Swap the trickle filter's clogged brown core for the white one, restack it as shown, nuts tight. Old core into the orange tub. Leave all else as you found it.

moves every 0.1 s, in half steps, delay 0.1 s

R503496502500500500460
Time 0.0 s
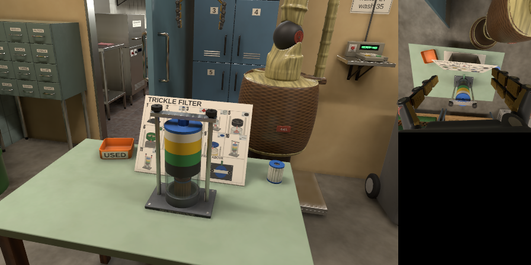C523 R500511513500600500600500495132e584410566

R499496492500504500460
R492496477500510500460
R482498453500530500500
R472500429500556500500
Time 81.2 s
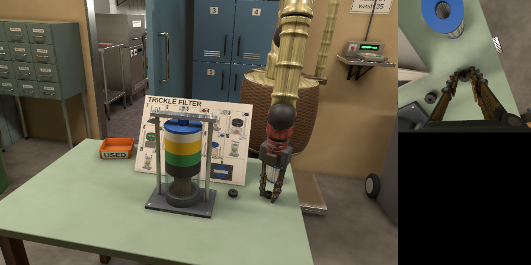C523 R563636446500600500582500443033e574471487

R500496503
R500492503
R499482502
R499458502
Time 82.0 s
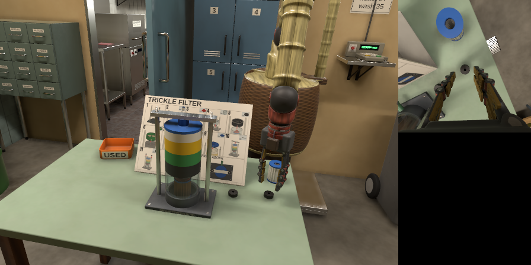C523 R563620446500600499580500440050e575461493

R488394499502526501500
R482394497502530501500
R477396498503532500500
R471398499501532498500
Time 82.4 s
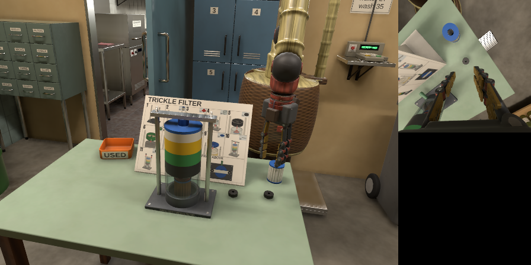C523 R560597445499600499567500426050e577445504

R465398497501532498500
R458400497502534501500
R449406496502534501500
R440412494500532500500
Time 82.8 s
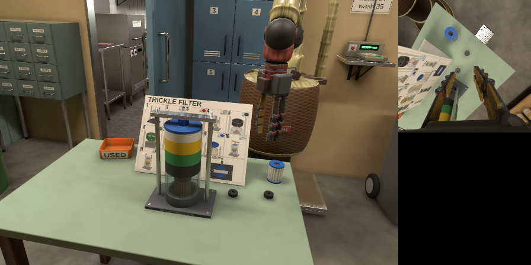C523 R552576445499600499546500411050e577434515

R431418493501532498500
R423428492503532500500
R414440490502532501500
R408452491502532501500
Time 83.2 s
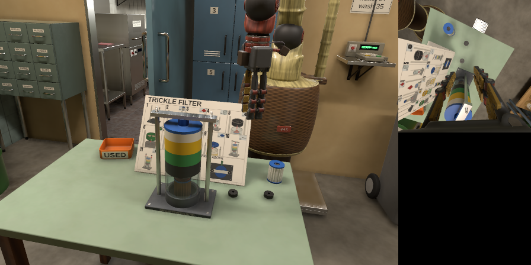C523 R536559443500600500524500403050e573429521

R404462494502532501500
R400472493499532502500
R400482493499532502500
R400490493500528503500
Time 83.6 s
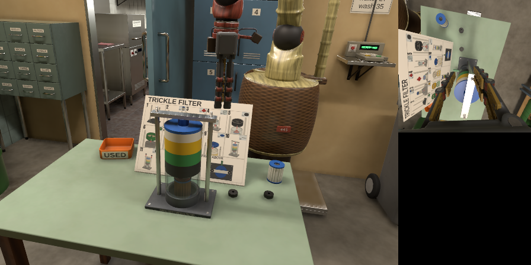C523 R515552441501600500499500400050e564432520

R403500492500524503500
R414512493499518502500
R435524495499510502500
R464536499
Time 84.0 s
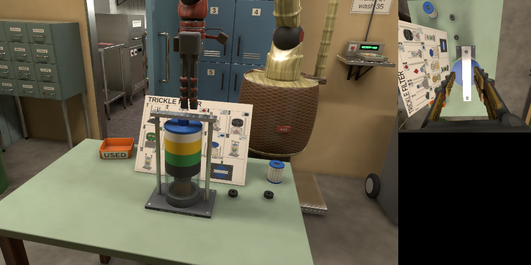C523 R494554439501600500483500401050e553439515

R490540500
R503530502499500502500
R506514502
R503504502
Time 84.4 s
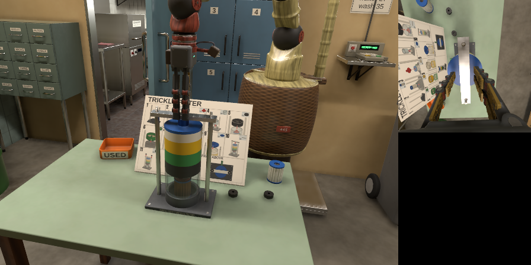C523 R491562439500600500482500402050e548444513

hold
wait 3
R503496502500500500467
hold
hold
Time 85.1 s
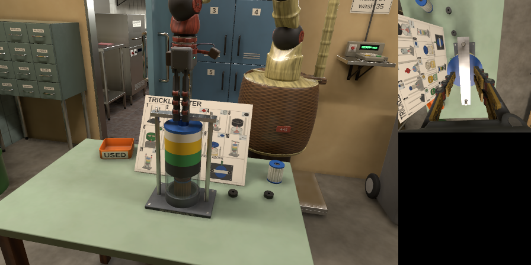C523 R491562439500600500482500402050e548444512

hold
hold
hold
hold
hold
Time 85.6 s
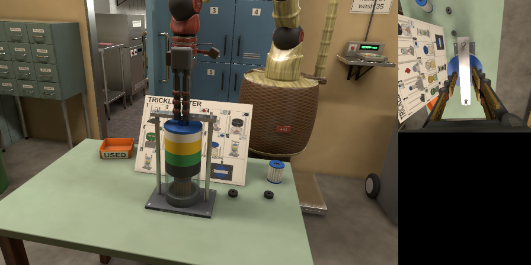C523 R491562439500600500482500402035e548444512

hold
hold
hold
hold
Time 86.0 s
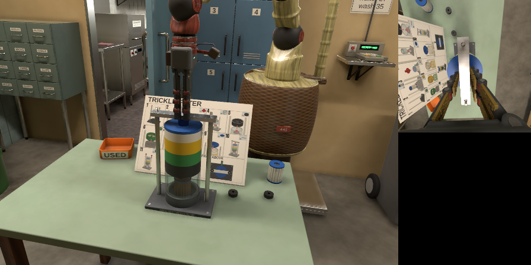C523 R491562439500600500482500402028e548444512

R502494501
R502486501
R503478502
R503472502
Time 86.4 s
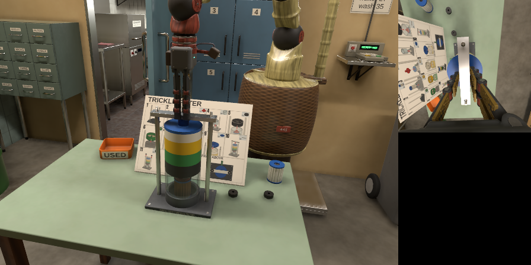C523 R491562439500600500482500402027e548444512

R503474502
hold
hold
hold
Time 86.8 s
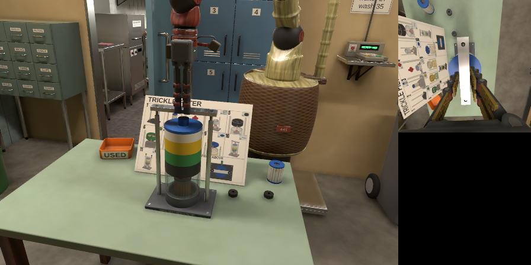C523 R491558439500600500482500402027e549442513

hold
R502480504
R502464504
R504454501499498502500
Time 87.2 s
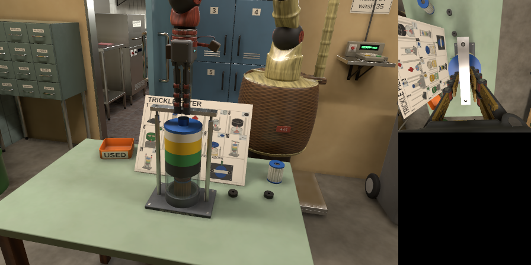C523 R491557439500600500482500402027e549442514

R514454498500494500500
R542464483502488501500
R571476469502480501500
R592494460500474500500
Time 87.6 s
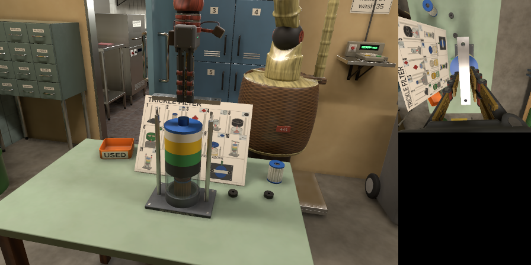C523 R494548437500600500487500401027e553439515

R599508457500470500500
R597524460500470500500
R591538461498470499500
R582558467500470497500
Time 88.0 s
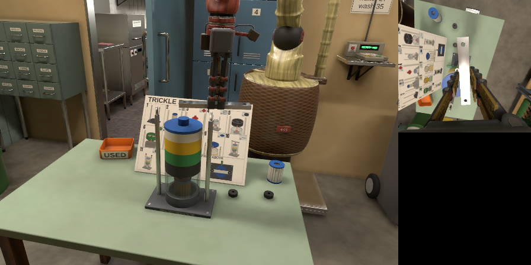C523 R515551427499600501508501400027e562438511

R570574471500472497500
R555588478498472499500
R543596484498470499500
R533602491498470499500
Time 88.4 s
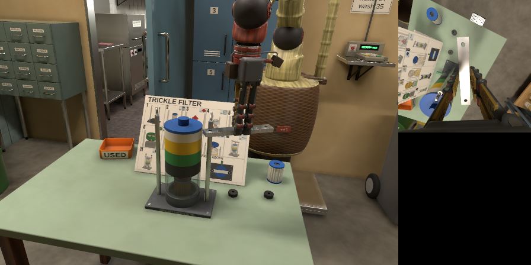C523 R530567420500600501530501405027e566444503

R521604495497470500500
R513606499497472500500
R507608500498474499500
R503608502500484500500
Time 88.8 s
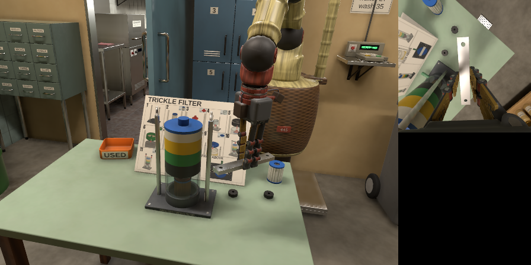C523 R535591418500600500551501414027e565455494

R500608503
R499608504497500500500
R499606504
R499592504
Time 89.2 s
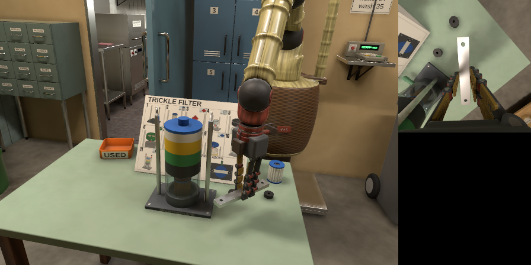C523 R535615418500600501557501418027e562471486

R499574504
R499548504
R500528503
R499512502
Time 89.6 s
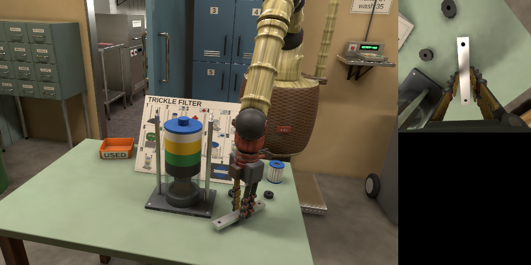C523 R535633418500600501557500418027e560483482

R500508503
hold
hold
R502500501500500500540
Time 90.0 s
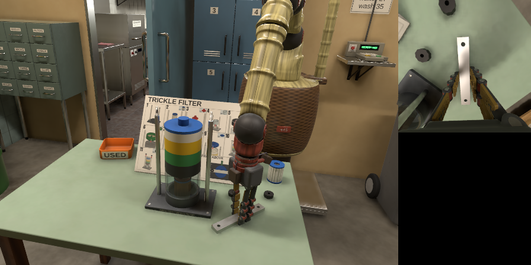C523 R535635418500600500557500418027e560485481

R503498502500500500540
R502498504500500500540
R500498503500500500540
R500498503500500500540
R502496501500500500540
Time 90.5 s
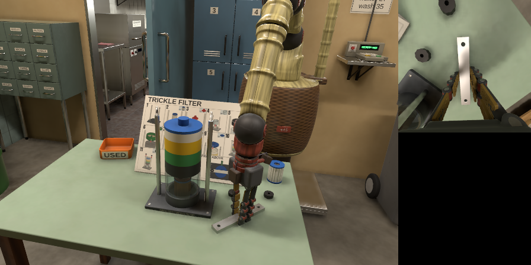C523 R535635418500600500557500418030e560486481

R503490502500500500540
R503478502499500502540
R502452501499504502540
R500426503500508500540
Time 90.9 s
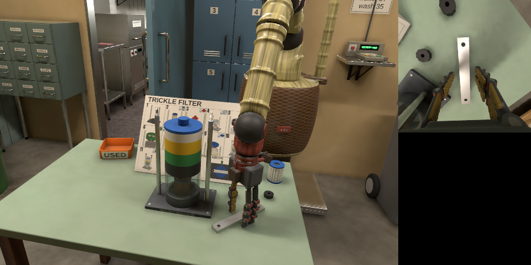C523 R535634418500600500557500418062e560484481

R496402502500522500540
R495390504500536500540
R492386504500548500540
R491386506503554500535
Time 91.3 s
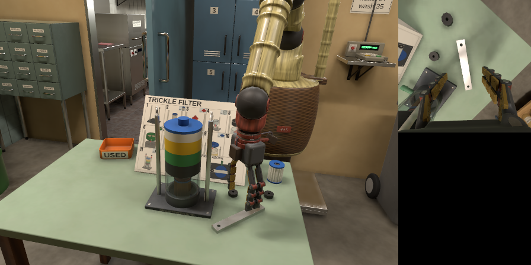C523 R534615418499600499543499410097e562470487

R485386507503558500500
R479388509501558498500
R472390515501558498500
R465392519502558501500
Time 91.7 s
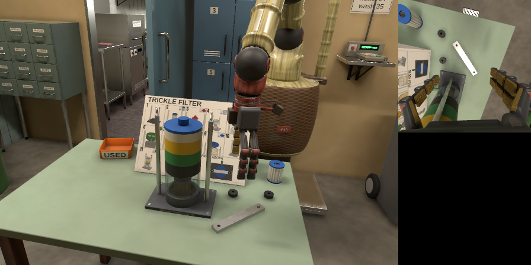C523 R531591420500600499502499400132e563455495

R455398522502556501500
R444406527501556498500
R430418534501558498500
R419434538502556501500
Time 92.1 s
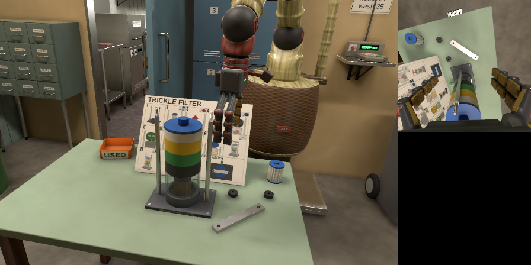C523 R521570425500600499459499409132e562445505

R411454543502554501500
R408470543500550500500
R416492543500538500500
R427508537502526501500
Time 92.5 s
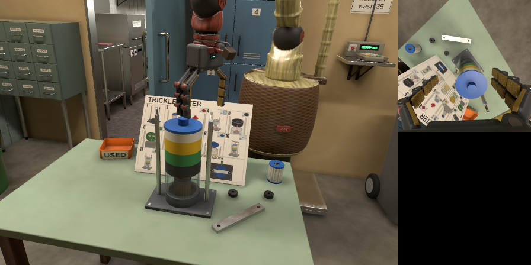C523 R502560433500600500426500433132e554442511

R455528525502514501500
R482546512500506503500
R498558503
R503566502
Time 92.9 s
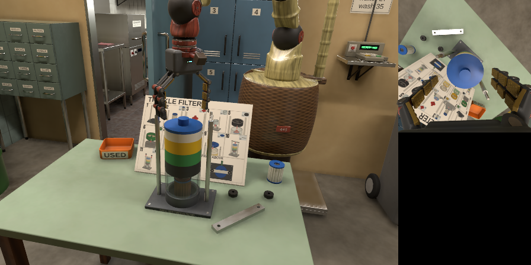C523 R491566439500600500417500444132e548446511

R505570503
R502568504
R502562504
R502554504
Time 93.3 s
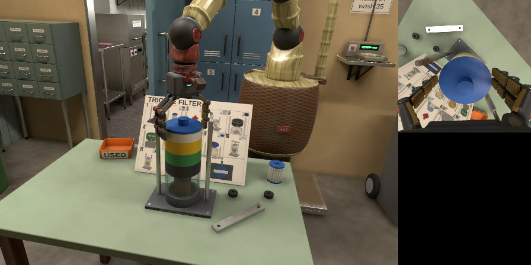C523 R491581439500600500417500444132e544453507

R503536502
R502518501
R503504502
hold
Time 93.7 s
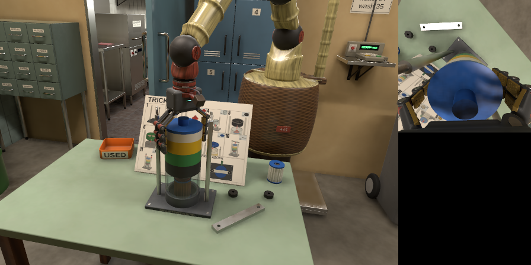C523 R491591439500600500417500444132e543458505

hold
hold
hold
R502498501500500500467
hold
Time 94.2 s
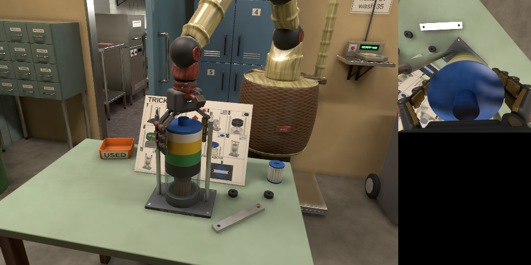C523 R491591439500600500417500444132e543458505

R500496503
hold
hold
hold
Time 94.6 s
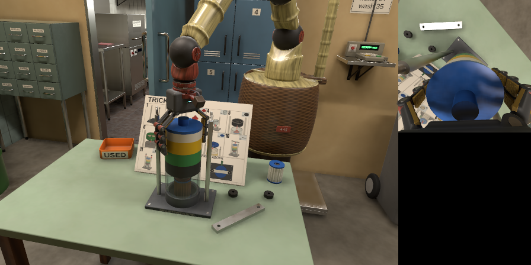C523 R490591439500600500417500444128e542458505

hold
hold
hold
hold
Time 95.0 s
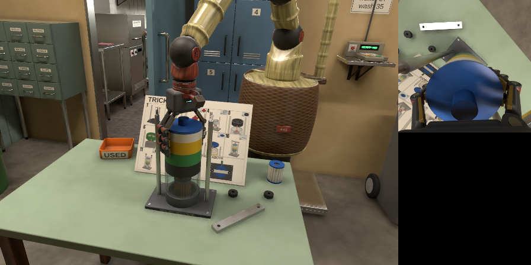C523 R490591439500600500417500444110e542458505

hold
hold
R503492502
R502484501
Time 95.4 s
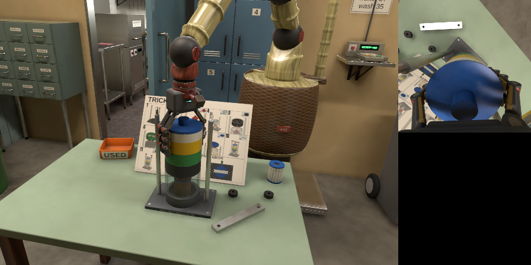C523 R490591439500600500417500444110e543458505

R502474501
R502462501
R502466501
R502476501
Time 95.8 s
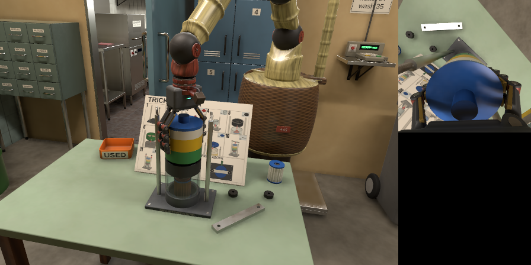C523 R491588439500600500417500444110e543456506

hold
R500490500
hold
hold
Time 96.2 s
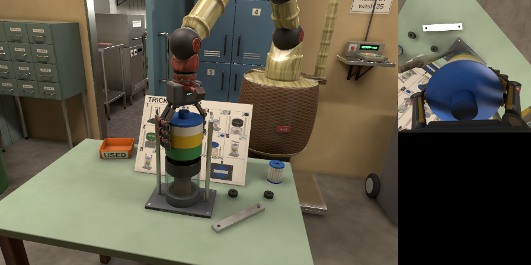C523 R491586439500600500417500444110e544455506

R502480497
R500472486
R492470455
R490478427
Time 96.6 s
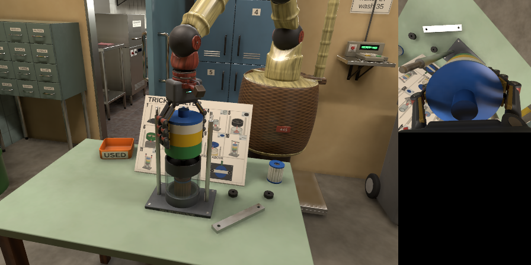C523 R490583437500600500417500444110e544455506

R498486406
R516492401
R547494416
R576496434
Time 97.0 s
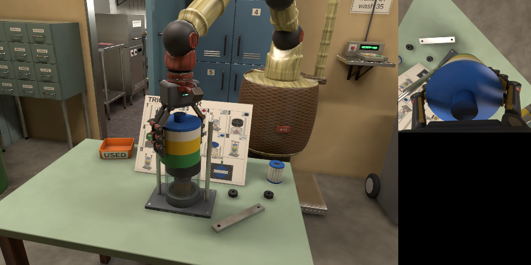C523 R490581418500600501417501444110e543465496

R596498458
R603504475
R604512481
R602520481
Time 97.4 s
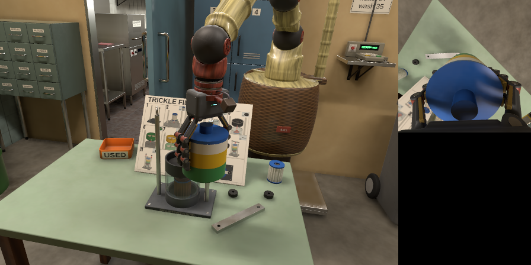C523 R509583407499600500417499444110e553465490

R600528480
R597534480
R592546484
R585556487
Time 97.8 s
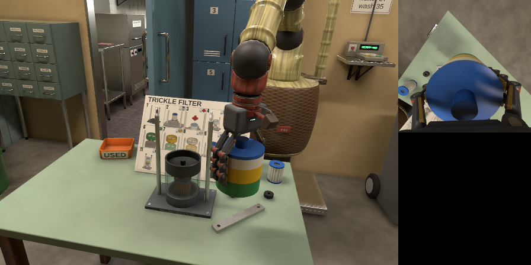C523 R530590401499600501417500444110e563466486

R574568489
R563580491
R546588493
R532590496
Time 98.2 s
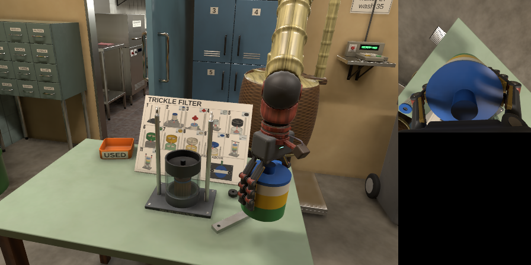C523 R547606398499600501417500444110e570475480

R519580501
R508566503
R500540503
R499520504
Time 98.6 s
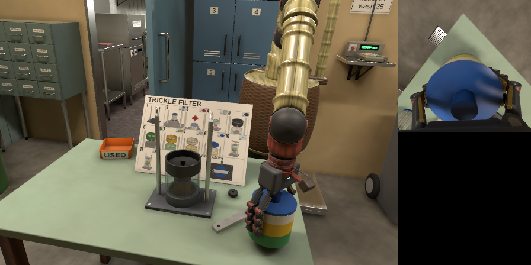C523 R552625397500600501417500444110e572487475

R499508502
R500506503
R500500503
hold
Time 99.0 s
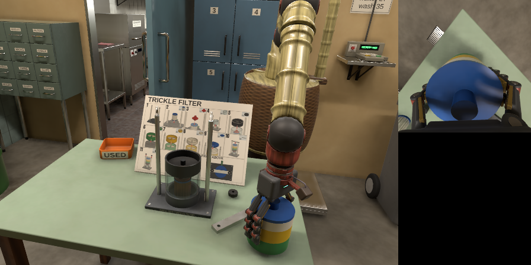C523 R551629397500600500417500444110e571491474

hold
R500500503500500500522
hold
hold
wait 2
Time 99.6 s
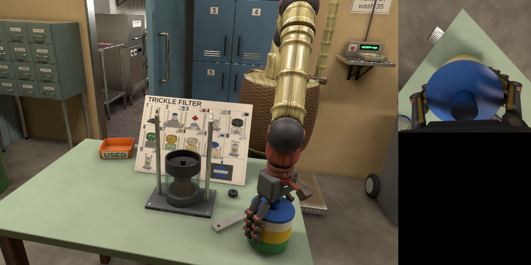C523 R551630397500600500417500444114e571491474

R500492503
R500488503
R500480503
R502458501
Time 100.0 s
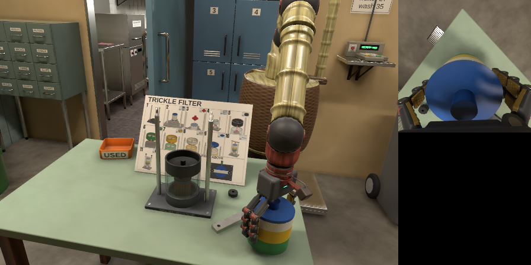C523 R551629397500600500417500444132e571490474

R502432501
R502406501
R502394504
R498390503
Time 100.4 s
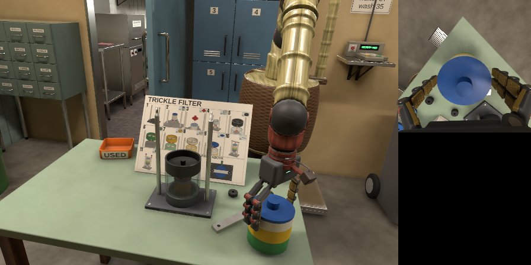C523 R551616397500600500417500444132e572481477

R491392509
R476396517
R462404527
R445418540
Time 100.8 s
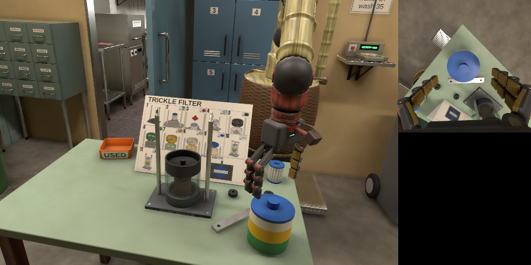C523 R549593399499600499417499444132e572465484

R431432549
R422450555
R418464557
R416476560
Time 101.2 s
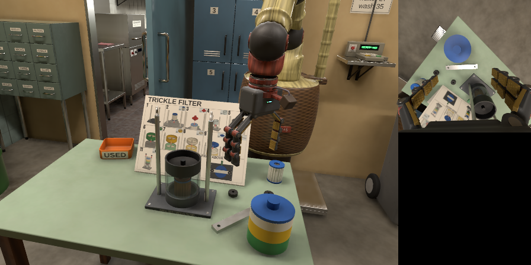C523 R535579408500600499417499444132e566455493

R415482562
R415488562
R415492562
R415500562
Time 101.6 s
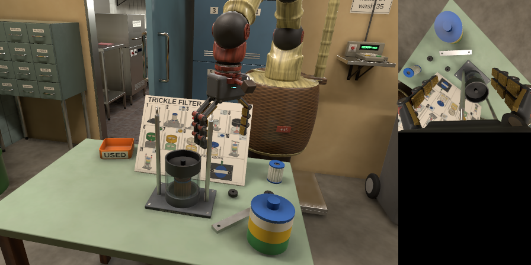C523 R516575421500600500417500444132e558451501

R416510560
R421522557
R433536550
R457554533
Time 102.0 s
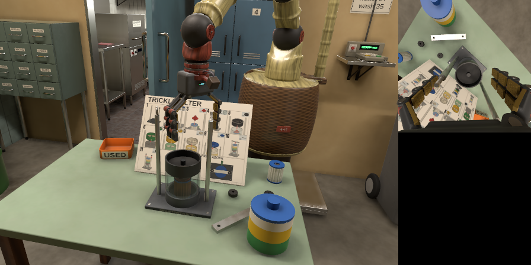C523 R497578434500600500417500444132e548452506

R481568516
R498576506
R503574502
R503570502
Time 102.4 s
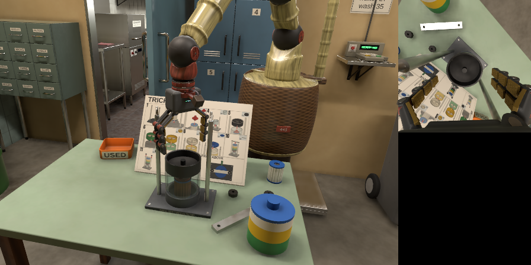C523 R490593439500600500417501444132e542460504

R503566502
R503560502
R503550502
R503534502
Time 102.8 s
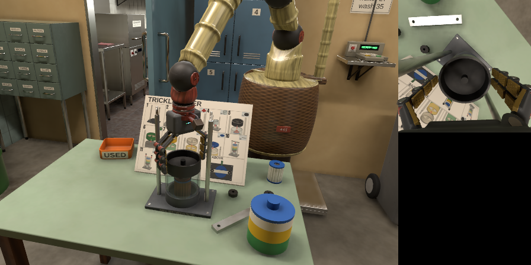C523 R490608439500600501417501444132e539469500

R503516502
R502504501
hold
hold
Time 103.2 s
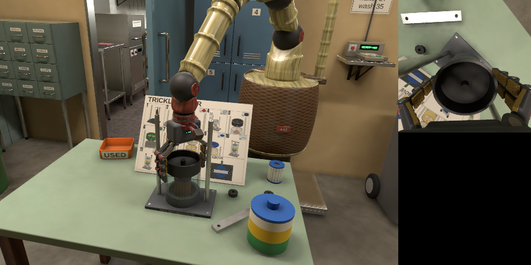C523 R490614439500600500417500444132e538473499

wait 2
R500494503500500500467
hold
R502496501
hold
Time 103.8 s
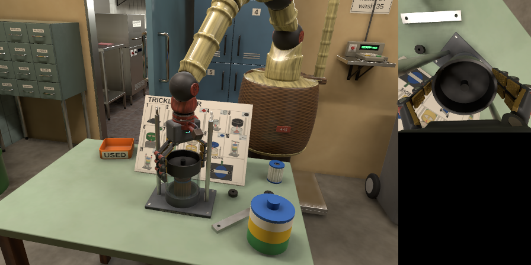C523 R490614439500600500417500444130e538473499

hold
hold
hold
hold
